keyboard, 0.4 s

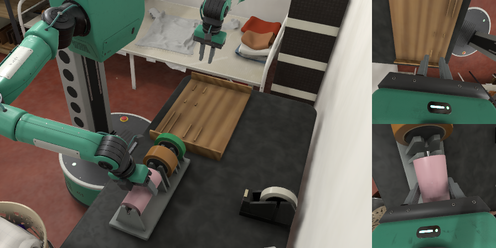R -105 908 696, 35 93 13, 89 -28 -36, 66. L 96 767 1217, -9 100 4, -92 -10 37, 26. Camera 992, 2 67 74, 100 -3 0

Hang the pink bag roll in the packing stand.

R> f1 z22
